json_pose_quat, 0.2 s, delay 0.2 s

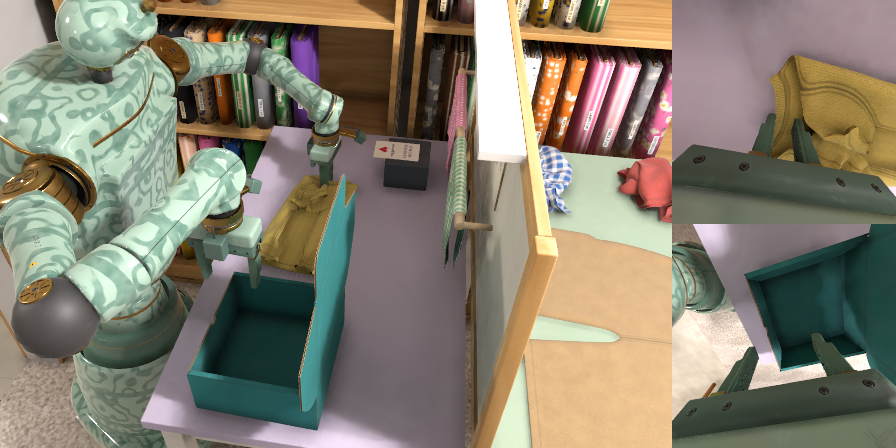R 379 -218 220, -1 0 -100, 100 -8 -1, 75. L 440 333 14, 1 -1 -100, -13 -99 0, 24. Base. Camera 668 -867 944, -13 74 -66, 99 17 0
{"right": {"position": [0.379, -0.218, 0.220], "rotation": [0.001, -0.733, -0.680, 0.003], "gripper": 0.075}, "left": {"position": [0.440, 0.333, 0.014], "rotation": [0.003, 0.998, -0.065, 0.004], "gripper": 0.024}, "base": [0.000, 0.000, 0.000]}

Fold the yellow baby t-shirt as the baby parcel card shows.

{"right": {"position": [0.380, -0.218, 0.220]}, "left": {"position": [0.439, 0.333, 0.012], "rotation": [0.002, 0.998, -0.064, 0.001], "gripper": 0.020}}
